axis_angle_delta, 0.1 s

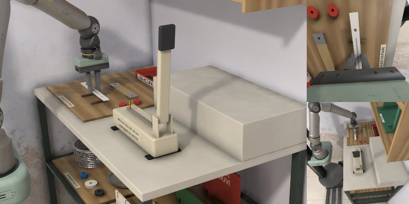R 453 198 51, 0 0 -100, -100 -2 0, 19. Base. Camera -122 -1436 645, 41 84 -36, 89 -46 -4

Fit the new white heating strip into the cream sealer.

position: 0.1 -2.2 3.0; gripper: 0.9
